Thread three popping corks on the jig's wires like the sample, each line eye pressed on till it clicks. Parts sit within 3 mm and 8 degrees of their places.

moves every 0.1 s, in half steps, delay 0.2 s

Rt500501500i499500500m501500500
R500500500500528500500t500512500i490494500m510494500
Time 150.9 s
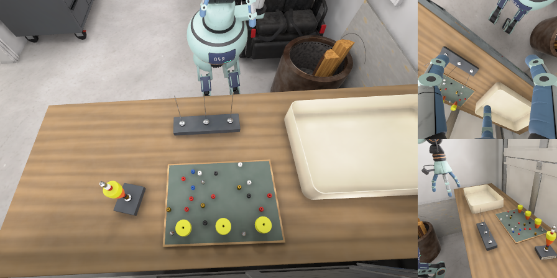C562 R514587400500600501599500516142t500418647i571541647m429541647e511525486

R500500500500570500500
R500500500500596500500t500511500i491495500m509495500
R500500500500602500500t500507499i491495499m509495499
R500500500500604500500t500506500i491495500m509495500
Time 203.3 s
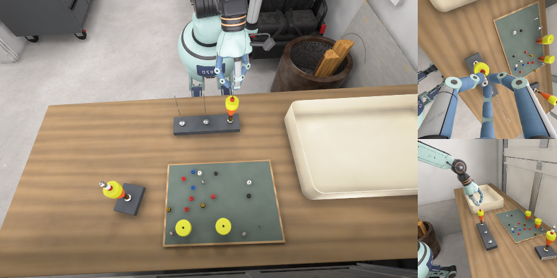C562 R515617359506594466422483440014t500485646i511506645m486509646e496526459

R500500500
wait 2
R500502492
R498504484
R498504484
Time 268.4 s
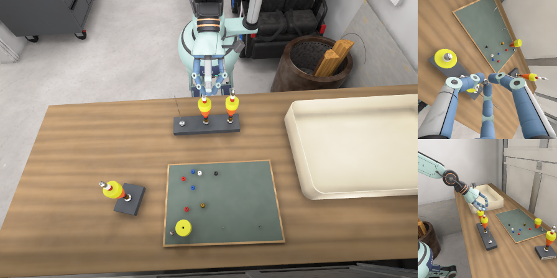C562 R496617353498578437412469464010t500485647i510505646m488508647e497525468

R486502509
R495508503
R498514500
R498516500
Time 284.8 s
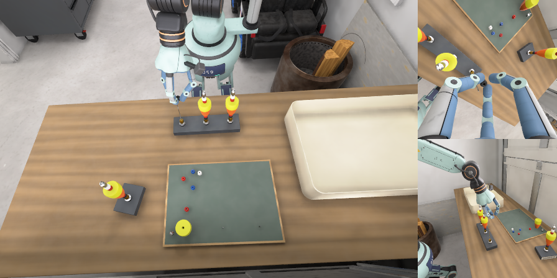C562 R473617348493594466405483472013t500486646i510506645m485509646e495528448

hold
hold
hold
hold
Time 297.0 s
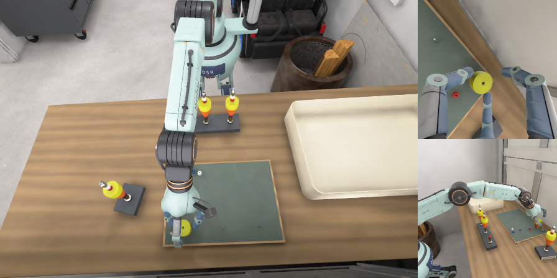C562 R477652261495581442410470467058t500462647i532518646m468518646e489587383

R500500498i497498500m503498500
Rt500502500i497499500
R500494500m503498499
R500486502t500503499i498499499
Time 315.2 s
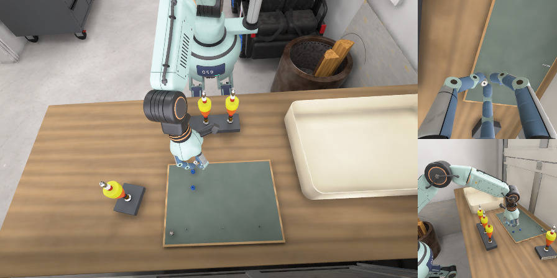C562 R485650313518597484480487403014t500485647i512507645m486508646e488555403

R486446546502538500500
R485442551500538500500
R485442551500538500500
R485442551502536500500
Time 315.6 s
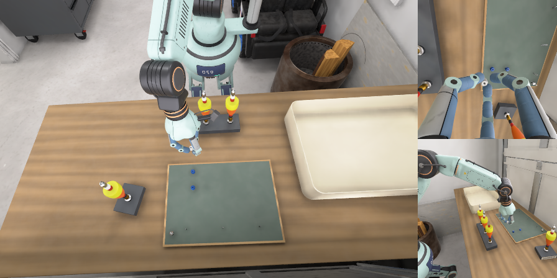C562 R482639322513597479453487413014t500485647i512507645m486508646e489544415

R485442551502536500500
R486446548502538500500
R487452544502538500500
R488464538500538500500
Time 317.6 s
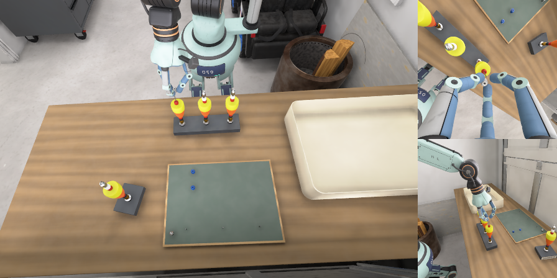C562 R471617355495597476405488471013t500486646i511507645m486509646e495528449

R497504495498500498500
R500508498
R500512500
R500518500
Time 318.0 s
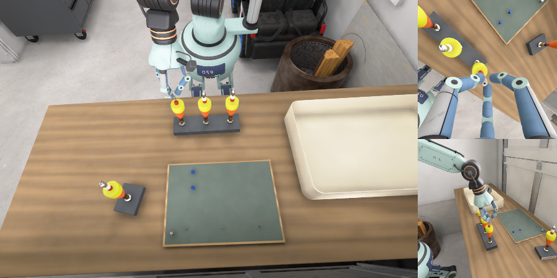C562 R470618353496597475405488471013t500486646i511507645m486509646e495528447

R500524500
R500530500
R500532500
R500520500
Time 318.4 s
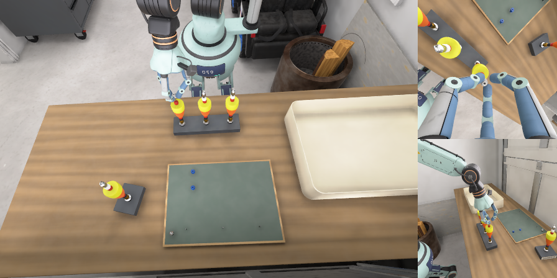C562 R470622354496597475405489471013t500486646i511507645m486508646e495528446

hold
hold
hold
R495490477498500500500t500501500m501499500
R491482451496498501500t500501500m501500500
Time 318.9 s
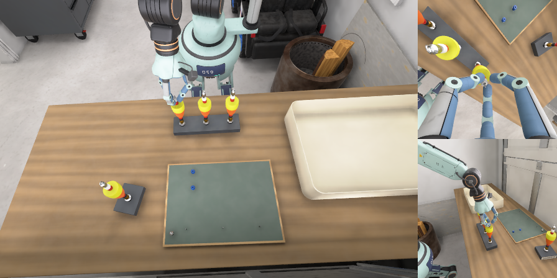C562 R470626354496597475405488471013t500486646i511507645m486509646e494529445

R489498423492494502500t500496500i502501500m498502500
R489520406486492501500t500489500i508505501m493504500
R492534397482492502500i509505501
R496538397482490502500m494503500
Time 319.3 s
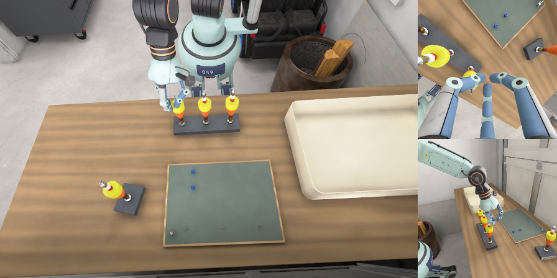C562 R468625341496596471406487469015t500485646i512507645m486509646e491533434

R497542396482490502500
R497544396480490502500
R497544396480490502500i501500500
R500544398480490500500
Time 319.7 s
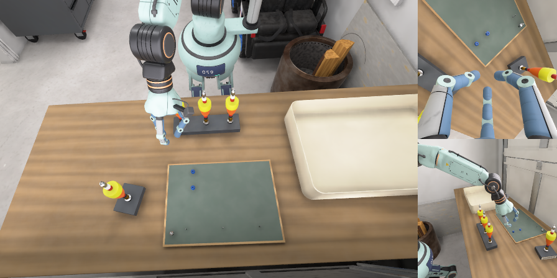C562 R467633318497592460408482465032t500476646i520512646m479512646e488542418

R500544398482490500500
R498546398482490502500
R498546398480490502500
R500546398478490503500
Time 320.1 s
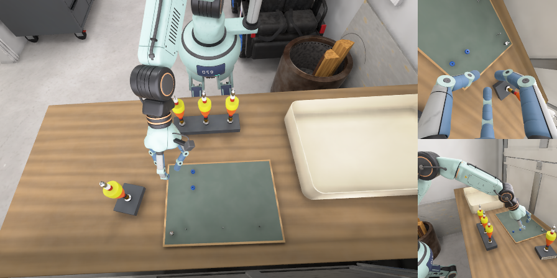C562 R466643296500586449411476461032t500476646i521512646m479512646e485555403

R501548402480490502500
R500552410482490502500
R502550428486492501500
R503540448490496500500
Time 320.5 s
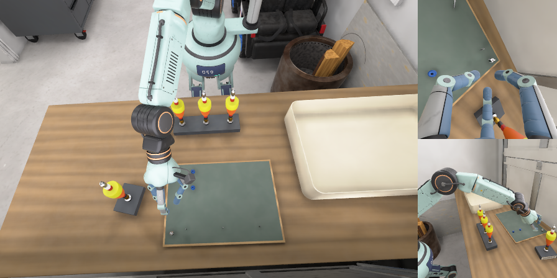C562 R466653274503578438415469458032t500476646i521512646m479512646e482574390

R502522473492498500500
hold
hold
hold
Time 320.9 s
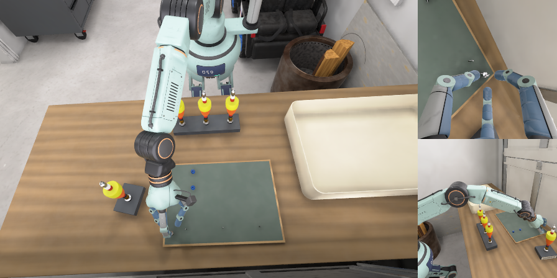C562 R467660265504575434416467457032t500476646i521512646m479512646e481583386

hold
hold
hold
R501512487t500511500i491495500m509495500
R503524475t500502499i498499499m502498499
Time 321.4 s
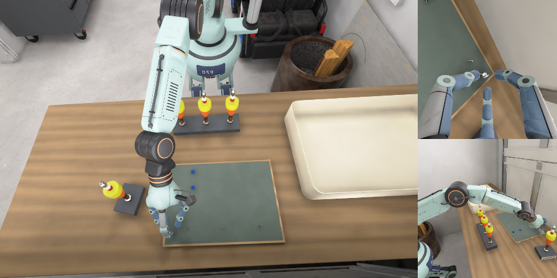C562 R467660265504574433416466457032t500476646i521512646m479512646e481582386

R501524477t500503500i497498500m503498500
R501514487t500505500i496498500m504497500
R501508496t500503501i497498501m503498501
R500504498t500504500i496498500m504498500
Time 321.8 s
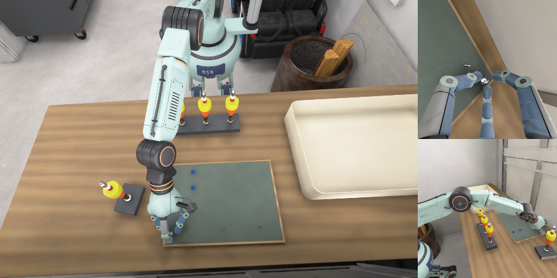C562 R467664261504574433416466457024t500480646i517510646m483510646e481589383

R500504498i498499499m502499499
R500502500t500503499i497498499m503498499
R500496502t500502499
R499488506i498499499
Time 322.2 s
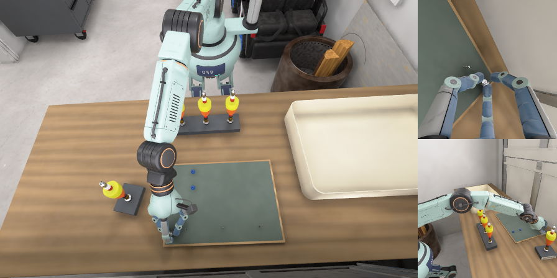C562 R467665260504574433416466457015t500484647i513508646m487508646e481591383

R499474523m503499499
R499458541
R502444563m502498499
R503442577
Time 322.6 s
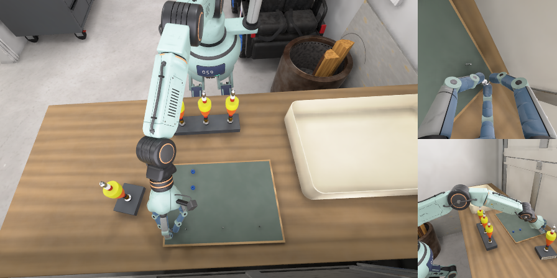C562 R467661264504574433416466457012t500485646i511506645m488508646e481586384

R505442587
R508446592502502500500
R510450592
R508450590
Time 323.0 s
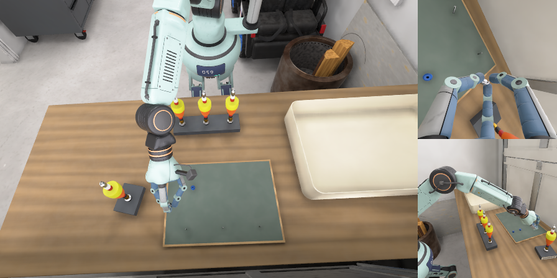C562 R468647283504574432416466458012t500485646i511506645m488508646e484559400

R508448592
R509448594502502500500
R508450592
R508450592
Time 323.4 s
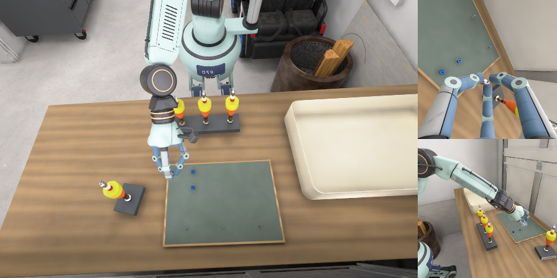C562 R470637301503574433416466459012t500485646i511506645m488508646e486547412

R508450592502500500500
R508450592
R508452592502502500500
R509456596
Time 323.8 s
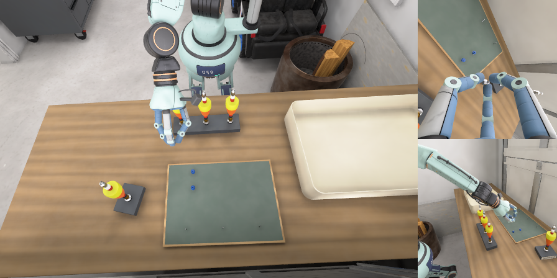C562 R472625323503574433415466459012t500485646i511506645m488508646e491532436

R507466597
R506476591
R506486572
R505494552
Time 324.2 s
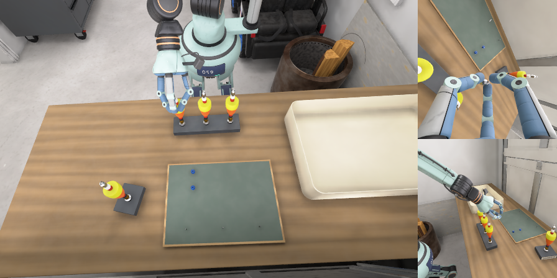C562 R473617344502574433415466460012t500485646i511506645m488508646e497526456

R502498526
R499500506
hold
hold
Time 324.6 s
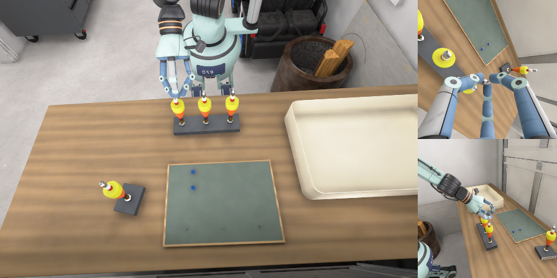C562 R474616351502574433415466460012t500485646i511506645m488508646e500525463

hold
hold
hold
R490502510
R480504519
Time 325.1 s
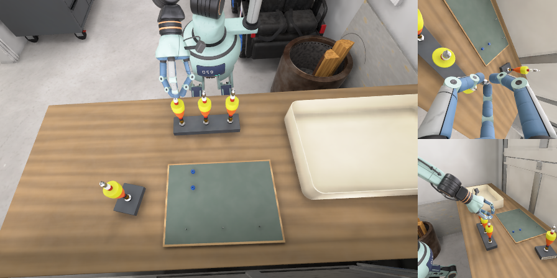C562 R474616351502574433415467460012t500485646i511506645m488508646e500526462

R480504519
R488504511
R495510505502502500500
R498514502
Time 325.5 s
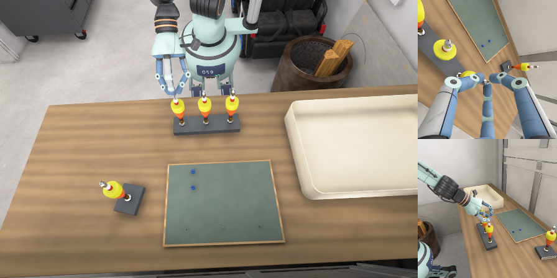C562 R470617354502574433415467460012t500485646i511506645m488508646e500525463

R500516500500500500500
R500514500
R500512500
R500510500
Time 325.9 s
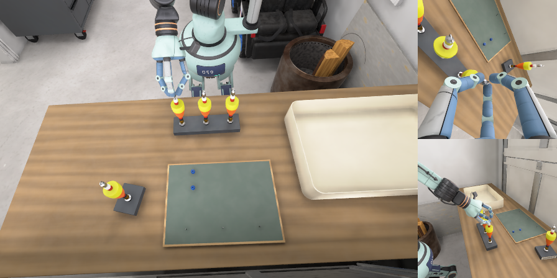C562 R470620355502575433414467460012t500485646i511506645m488508646e500526462

hold
hold
hold
R500502498502500500500m500499500
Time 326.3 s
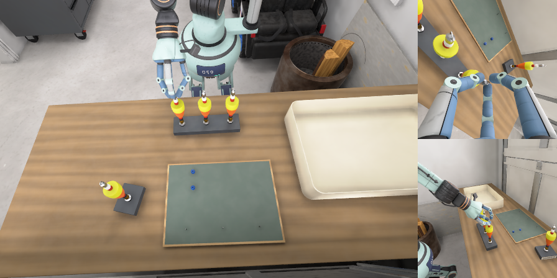C562 R470621355502575433414467460012t500485646i511506645m488508646e500526461

R500502498506500501500t500501500m500499500
R502506498516500500500t500498500i502501500m498501500
R502508498527500500500t500495500i504502500m496502500
R500510498531500501500t500488500i510506501m489506500
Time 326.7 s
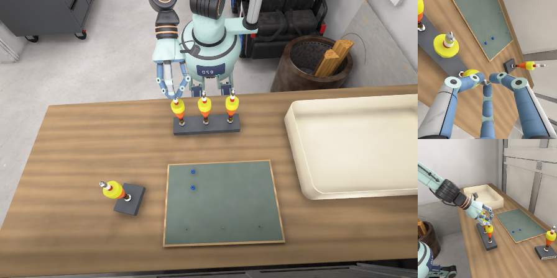C562 R470622355502578438415469458012t500485646i511506645m488508646e499526460

R500510498531500501500t500478500i520512501m478512499
R500510498531500501500t500477500i522513501m478512500
R500510498531500501500m484509500
R500510498531500501500t500492500i510506500
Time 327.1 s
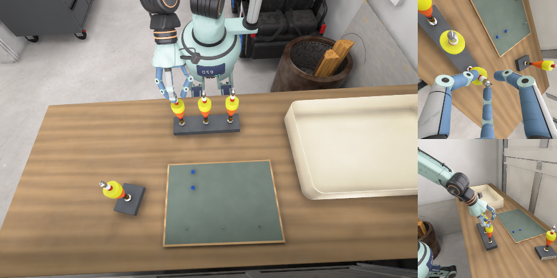C562 R470624355502591458415479452051t500465646i527516646m470517646e496527453

R500510498531500501500
R499510496531500501500
R501510496531498501500
R500512498531500501500
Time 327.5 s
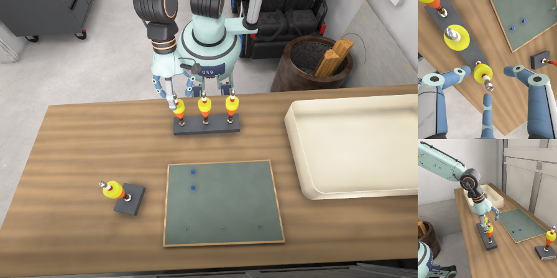C562 R470626355501597477415489448069t500457646i536521646m463521646e494529446

R502516498529500502500
R502532498518500500500
R500552500
R500560500
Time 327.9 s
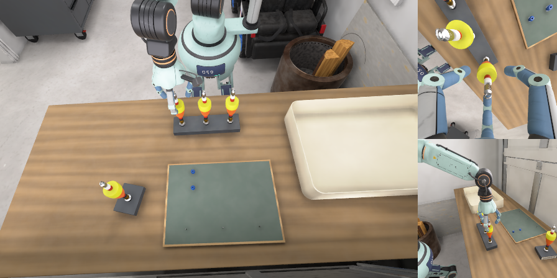C562 R470631355500600500415500447070t500457646i537522646m463522646e491534432

R500554500
R500538500
R500526500
R500520500
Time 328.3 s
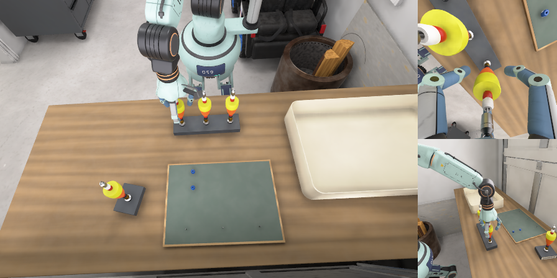C562 R470642355500600500415500447070t500457646i537522646m463522646e490536427

R500526502
R500532500
R500538500
R500540502
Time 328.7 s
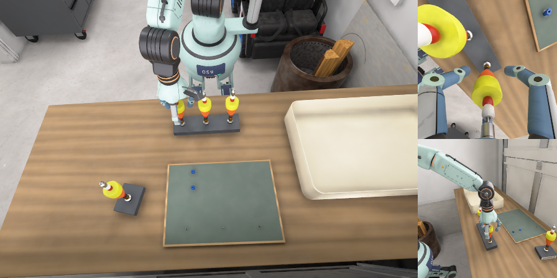C562 R470643355500600499415500447070t500457646i537522646m463522646e490536427

hold
hold
R500510502t500494500i506503500m494503500
R500478502t500493500
R500438500
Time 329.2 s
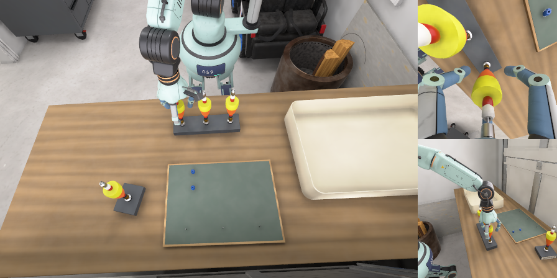C562 R470643355500600499415500447070t500457646i537522646m463522646e490536427

R500404502
R500396502
R498400502
R492402512
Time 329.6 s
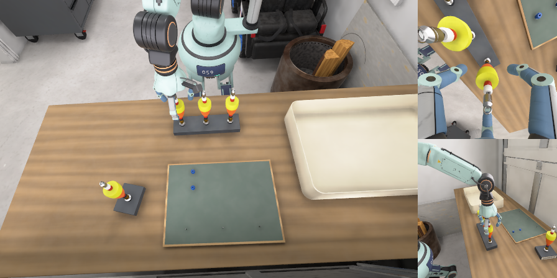C562 R470631355500600500415500447082t500451646i542524646m458524646e491534432

R483406526
R471420545
R462436560
R465456555
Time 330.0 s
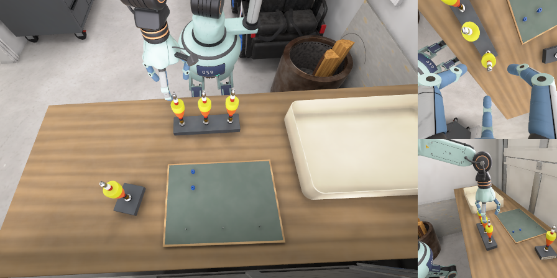C562 R468608359500600499415500447083t500450646i543524646m457524646e493530443

R474472541
R485486524
hold
hold
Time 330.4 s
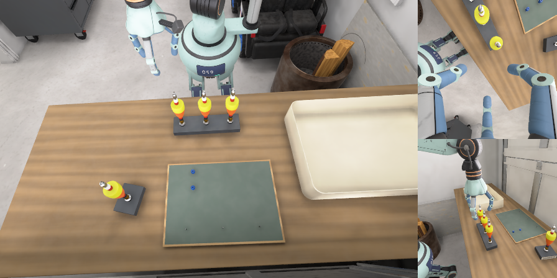C562 R461599370500600499415500447083t500450646i543524646m457524646e495528450

hold
hold
hold
hold
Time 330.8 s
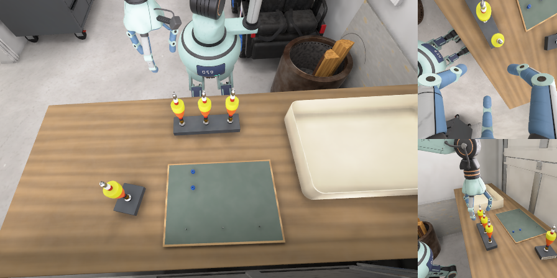C562 R461599370500600500415500447083t500450646i543524646m457524646e495528449

hold
hold
hold
hold
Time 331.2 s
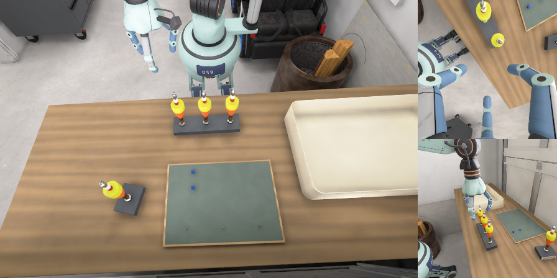C562 R461599370500600500415500447083t500450646i543524646m457524646e495528449

hold
hold
hold
hold
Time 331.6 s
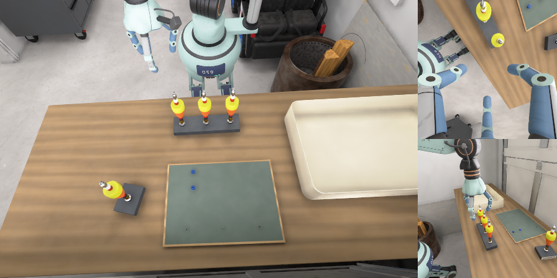C562 R461599370500600500415500447083t500450646i543524646m457524646e495528449

done
